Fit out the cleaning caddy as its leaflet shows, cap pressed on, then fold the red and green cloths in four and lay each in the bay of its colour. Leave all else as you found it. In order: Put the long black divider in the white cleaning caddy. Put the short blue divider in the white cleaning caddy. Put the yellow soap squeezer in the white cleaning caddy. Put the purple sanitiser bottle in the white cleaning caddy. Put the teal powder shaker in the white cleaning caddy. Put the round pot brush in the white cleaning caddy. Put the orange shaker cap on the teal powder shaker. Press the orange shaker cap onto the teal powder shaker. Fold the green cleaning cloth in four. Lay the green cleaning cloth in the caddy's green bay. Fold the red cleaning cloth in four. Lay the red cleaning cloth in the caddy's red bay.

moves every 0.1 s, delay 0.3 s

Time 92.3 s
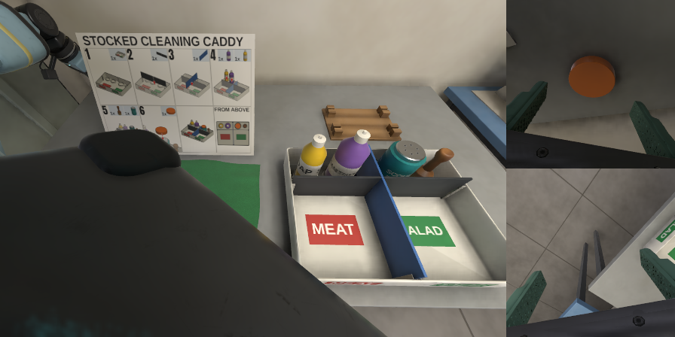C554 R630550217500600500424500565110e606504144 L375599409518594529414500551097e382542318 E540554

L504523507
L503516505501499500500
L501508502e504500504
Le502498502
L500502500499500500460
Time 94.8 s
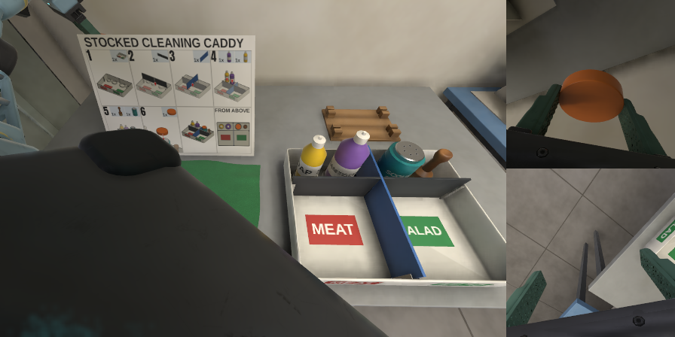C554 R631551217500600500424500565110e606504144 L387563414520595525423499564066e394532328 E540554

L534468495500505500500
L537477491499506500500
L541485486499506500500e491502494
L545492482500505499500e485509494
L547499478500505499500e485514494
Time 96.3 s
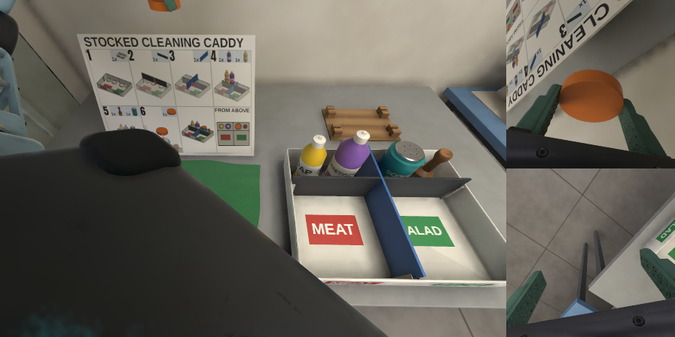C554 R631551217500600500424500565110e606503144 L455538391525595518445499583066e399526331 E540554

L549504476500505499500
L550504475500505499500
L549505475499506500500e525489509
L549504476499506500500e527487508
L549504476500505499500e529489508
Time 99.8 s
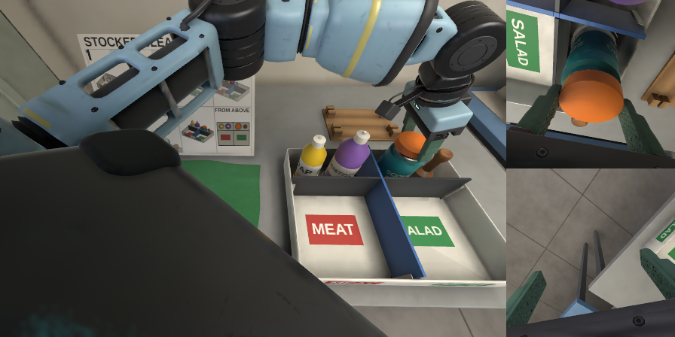C554 R631550217500600500424500565110e606503144 L589581324534594500501500600066e494529329 E540554

L501505499501500499500
L500506500
L500506500500500500500
L500506500
L500505500
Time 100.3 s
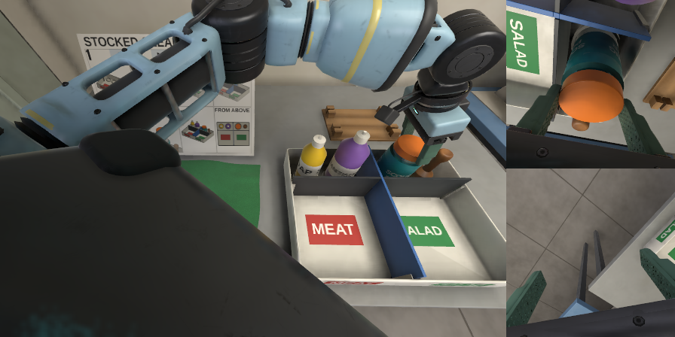C554 R631550217500600500424500565110e606503144 L590583324534594500501500600066e494530329 E540554

L500505500
L499508500
L500510500
L500511500
hold
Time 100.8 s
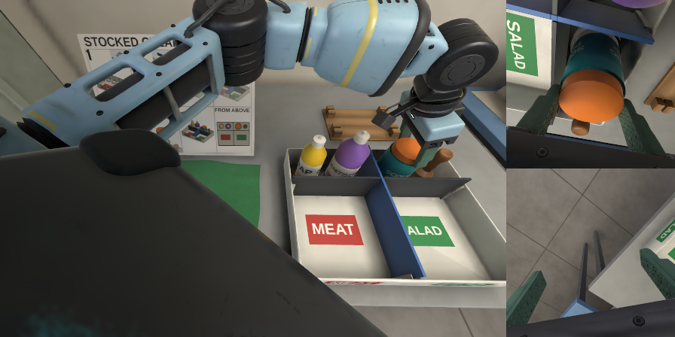C554 R631550217500600500424500565110e606504145 L590585324535594500501500600066e494531329 E540554

hold
hold
L499510500500500501513
hold
hold
hold
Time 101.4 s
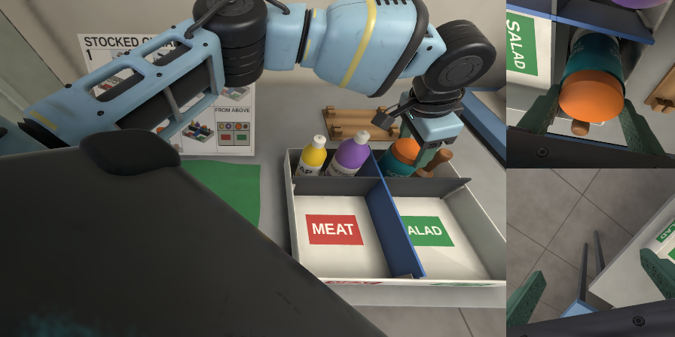C554 R631550217500600500424500565110e606504145 L590586324535594500501500600066e494532330 E540554

L500507501
L500493501e503490497
L499477501
L491464500502501500500
L479465500502502501496
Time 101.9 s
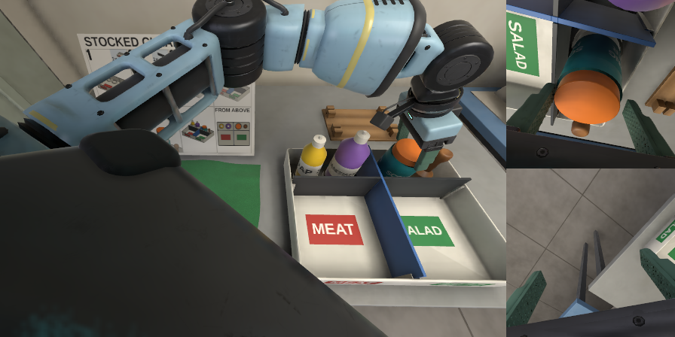C554 R631550217500600500424500565110e606504145 L590586324535594499501501600079e494532330 E540554

L470473502502506503500
L464485502503511505496
L458492502504513505500e469489514
L452494502504513505496
L447496503503513506500
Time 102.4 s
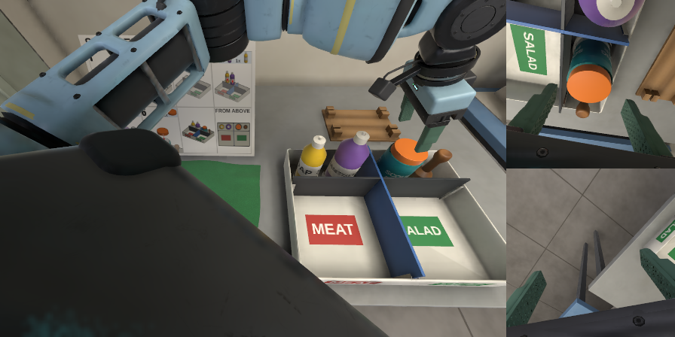C554 R631551217500600500424500565110e606504145 L580571324532595500507498600071e488524333 E540554

L447496503503513505496
L448499503504513505500e459497511
L449502502504513506496e462497508
L451508502503513506500e463502507
L454515502502513506496e466507506
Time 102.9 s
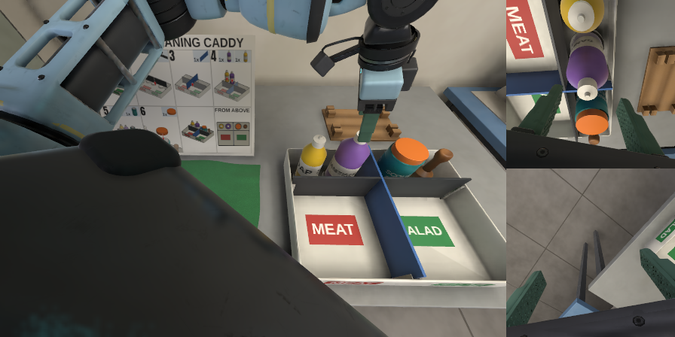C554 R631550217500600500424500565110e606504144 L553568325524597500531492595063e467520340 E540554

L457523503502513506500e469511505
L459528502501513506496e470513504
L461533502501513506500
L462536502501513505496
L463537502502514505500
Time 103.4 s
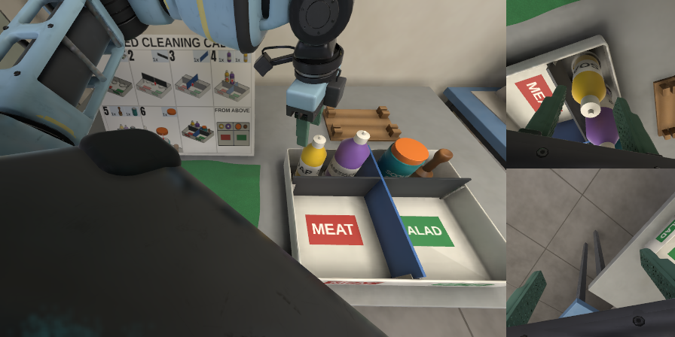C554 R631551217500600500424500565110e606504144 L526577326513599501556492582051e444523344 E540554

L463537501502513506497
L463537501501513506500e475514498
L466535502501512505500
L479521502501507503500
hold
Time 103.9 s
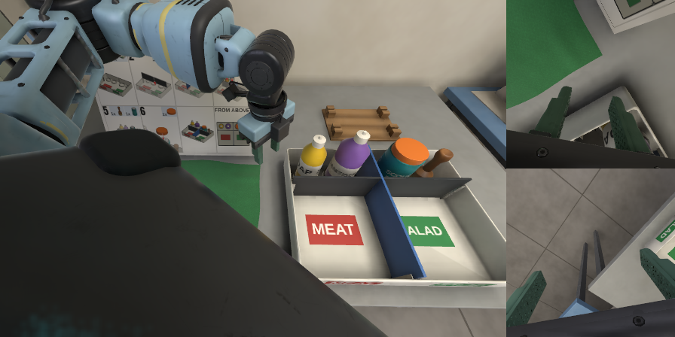C554 R631550217500600500424500565110e606504144 L507595327504600501574496567044e432531345 E540554

L500500500500501500500
hold
hold
hold
hold
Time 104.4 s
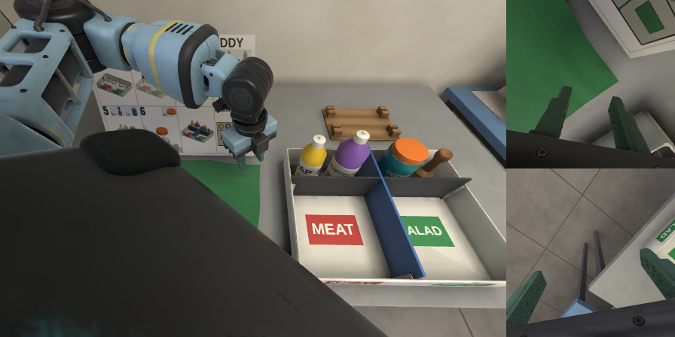C554 R631551217500600500424500565110e606504144 L500603327501600502580498559044e425535344 E540554

hold
hold
L499500500
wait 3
B500499503
B498497510
B496493520
L500499499 B495489531
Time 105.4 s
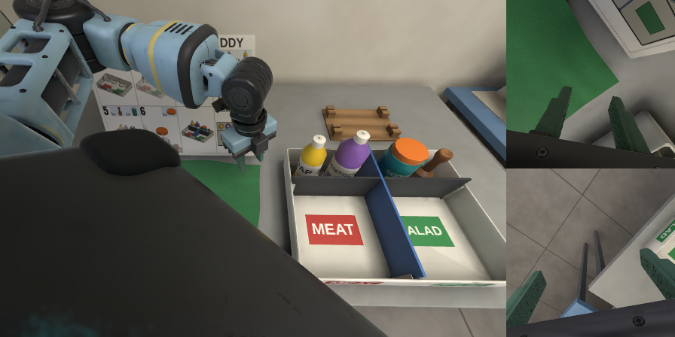C554 R631550217500600500424500565110e606504144 L500603327501600502580498560044e425535344 E540554

B493486542
B492483551
B490481559
B489478566
B489476571
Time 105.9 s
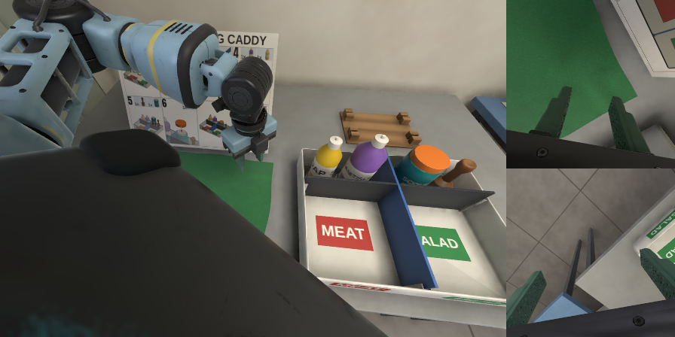C554 R631551217500600500424500565110e604503143 L500602327501600502580498560044e427535346 E540554

B489475575
B488474578
B488474579
B488474579
B488474577
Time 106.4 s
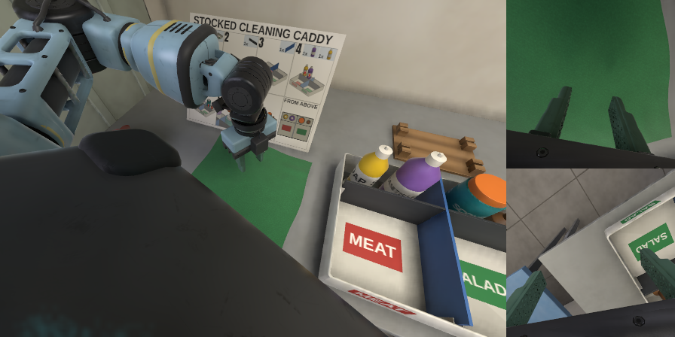C554 R631551217500600500424500565110e603503142 L500602327501600502580498560044e429535347 E540554

B488476572
B489478567
B490480561
B492482554
B493485545
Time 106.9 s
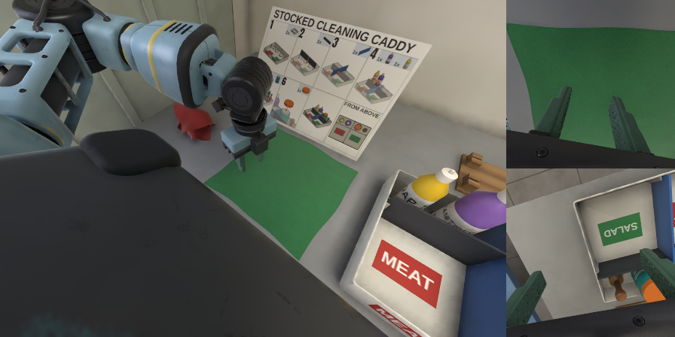C554 R631551217500600500424500565110e604503143 L500602327501600502580498560044e428535347 E540554

B494488535
B496492524
B498496513
hold
hold
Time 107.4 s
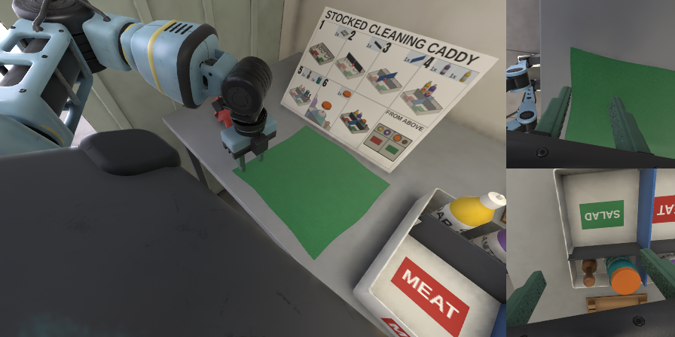C554 R631551217500600500424500565110e605503144 L500602327501600502580498560044e426535345 E540554

hold
hold
hold
hold
R498501502502502501500
R496503504504504503500
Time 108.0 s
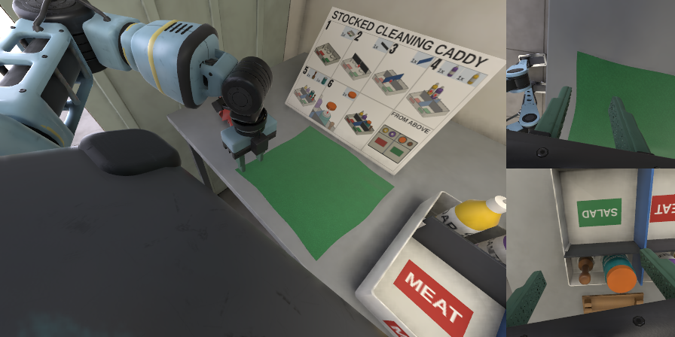C554 R631550217500600500424500565110e606504144 L500602327501600502580498560044e425535344 E540554

R495504505506506505500e499504495
R493504507508508507500e499505493
R491504510510510508500e499507492
R489504513512512510500e500511491
R487504516513515513500e500514490
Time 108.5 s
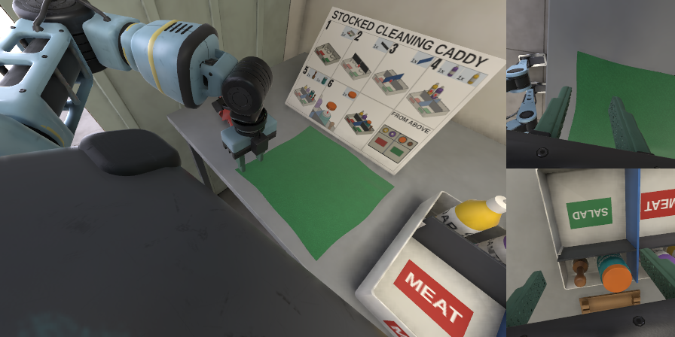C554 R629552219495600507429492570110e606505143 L500602327501600502580498560044e425535344 E540554

R486501519514517516500e500515489
R485498521515519519500e501518489
R484495524516520522500e501520488
R484492526517522525500e501523489
R485487528517523529500e501524490
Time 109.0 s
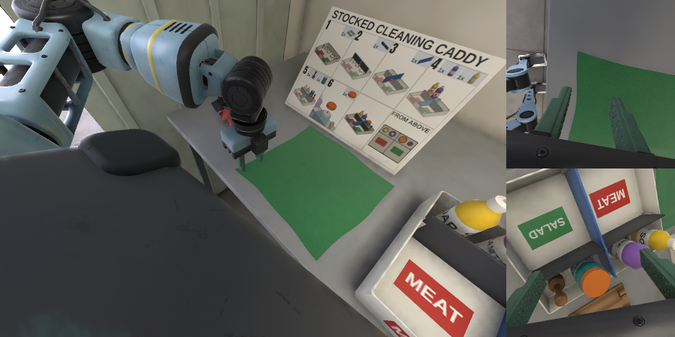C554 R622553227478591534456459580110e606511138 L500602327501600502580498560044e425535344 E540554

R487481530516523534500e503528492
R490477530515523538500e504529495
R494474530514523542500
R498472530513522546500e505534499
R502471529511520550500e506533502
